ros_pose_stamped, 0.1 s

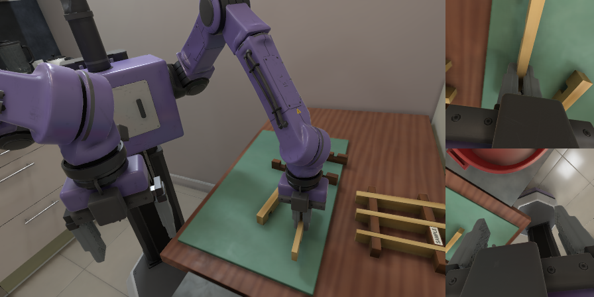R 537 -55 236, 0 1 -100, -21 -98 0, 94. L 540 276 52, 0 0 -100, -80 -59 -1, 10. Base. Camera 835 -24 520, -78 35 -52, 48 87 -14
right_pose: {position: {x: 0.5366, y: -0.0548, z: 0.2361}, orientation: {x: -0.995, y: 0.103, z: 0.001, w: 0.003}}
right_gripper: {position: 0.0940}
left_pose: {position: {x: 0.5395, y: 0.2763, z: 0.0516}, orientation: {x: -0.893, y: 0.451, z: -0.001, w: 0.003}}
left_gripper: {position: 0.0103}
base: {forward: 0.0000, left: 0.0000, turn_left: 0.000}

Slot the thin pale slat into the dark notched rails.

right_pose: {position: {x: 0.5358, y: -0.0547, z: 0.2367}, orientation: {x: -0.995, y: 0.103, z: 0.001, w: 0.003}}
left_pose: {position: {x: 0.5190, y: 0.3158, z: 0.0869}, orientation: {x: -0.885, y: 0.465, z: -0.001, w: 0.000}}
left_gripper: {position: 0.0001}
base: {forward: 0.0001, left: 0.0000, turn_left: 0.000}
